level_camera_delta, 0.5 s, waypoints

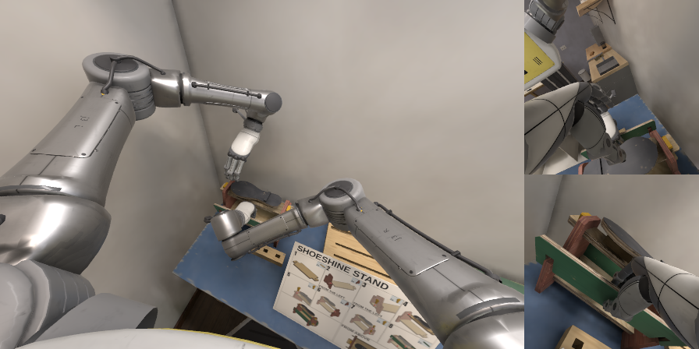R -68 676 395, 8 99 11, 38 -13 92, 4, tips 17 39 133, 25 59 135, 6 59 135, -10 58 131. L -91 435 468, -15 99 6, 39 0 92, 83, tips 11 -1 134, 25 -101 135, 6 -101 135, -11 -101 132. Base. Camera 804, 0 71 70, 100 0 0

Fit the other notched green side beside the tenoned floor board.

R501510501496500508496t495520492i497487495m500496499r499497498 L501500500500500500500t500499501i500499500m500501500r500500500 B500500500
